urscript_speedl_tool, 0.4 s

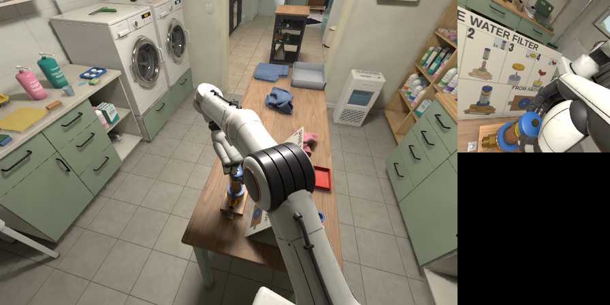R 31 619 510, -1 100 0, 64 0 -77, 45, tips 26 32 176, 34 99 178, 9 99 178, -14 58 81, -31 58 74. Camera 817, 0 71 70, 100 0 0

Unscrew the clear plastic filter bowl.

speedl(in_tool([0.000, -0.002, -0.003, -0.01, 0.01, -1.78]), a=5)
rq_move(197)
set_thumb([-0.002, 0.000, 0.001])
set_index([0.000, 0.000, 0.000])
set_middle([0.000, 0.000, 0.000])
set_ring([-0.002, 0.004, -0.003])
set_little([-0.001, 0.002, -0.004])
